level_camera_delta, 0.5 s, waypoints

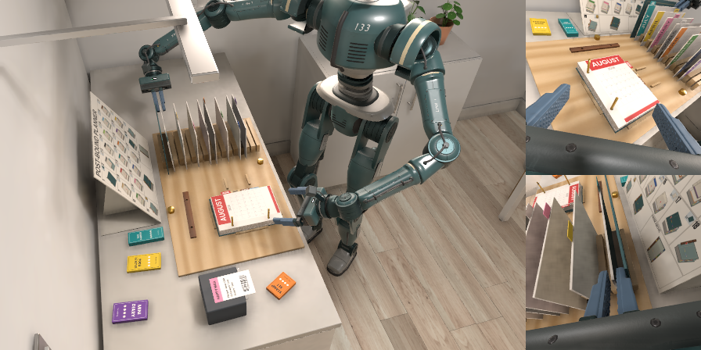R -361 1053 1359, 24 61 -75, -96 3 -28, 10. L 86 1050 889, -79 46 39, 41 -7 91, 110. Base. Camera 1199, 1 72 70, 100 -2 0

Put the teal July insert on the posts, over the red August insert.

R502505494501500501490 L500500500 B500500500
